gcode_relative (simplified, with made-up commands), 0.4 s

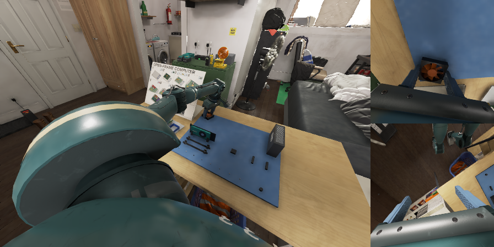R 329 -268 295, 1 1 -100, 0 100 1, 110. L 555 540 24, -1 17 -98, -100 -8 0, 57. Base. Head 57 40. Camera 75 71 496, 42 64 -64, 84 -54 0

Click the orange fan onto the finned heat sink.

T2 G91 G1 X0.0 Y0.1 Z15.0 A0.0 B0.0 C0.0 S46.7
